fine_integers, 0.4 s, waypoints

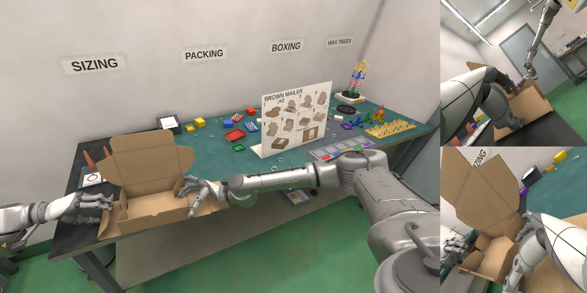R 619 -86 856, 0 96 -27, 99 -3 -14, 104, tips 6 -33 121, 24 143 111, 7 86 135, -7 85 131. L 643 175 873, -6 -73 -68, 6 68 -73, 65, tips 12 -10 134, 26 -91 136, 7 -91 135, -11 -44 71. Base. Head -23 37. Camera 132 -34 1448, 74 -31 -60, -39 -92 0
61915,-8609,85602,-14798,-12835,-9728,10370,615,-3313,12065,2446,14325,11139,670,8599,13521,-686,8528,13145,64346,17473,87266,-1180,-28519,12436,6478,1188,-968,13395,2554,-9061,13558,688,-9072,13540,-1070,-4352,7111,0,0,0,-3956,6447

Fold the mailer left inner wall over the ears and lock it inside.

61880,-8579,84572,-14950,-12587,-9445,10370,592,-3073,12232,2446,14191,11157,526,8644,13556,-1386,9191,13268,64464,17872,88839,-1172,-28432,12612,6576,1209,-979,13390,2551,-9079,13559,685,-9089,13543,-1068,-4352,7120,-7,3,3,-3956,6447
